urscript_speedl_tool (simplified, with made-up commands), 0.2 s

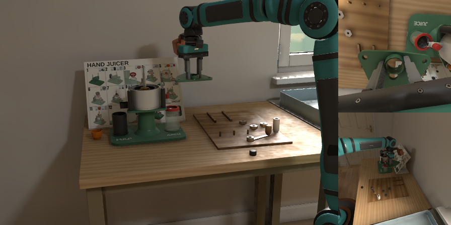R 89 279 1433, 0 100 0, -89 0 -45, 39. Camera 505, -1 29 96, 100 3 0

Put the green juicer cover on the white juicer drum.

speedl(in_tool([0.001, 0.187, -0.150, 0.01, 0.00, -0.02]), a=5)
rq_move(191)
